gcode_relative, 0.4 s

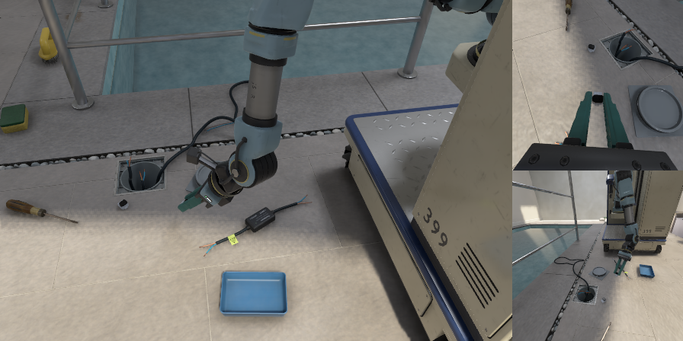R 784 -158 68, 56 -37 -74, -55 -84 0, 19. Camera 732 448 759, -12 -70 -71, -99 17 0

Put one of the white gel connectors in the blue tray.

G91 G1 X0.3 Y-1.0 Z4.7 A0.0 B0.0 C0.0 S13.3
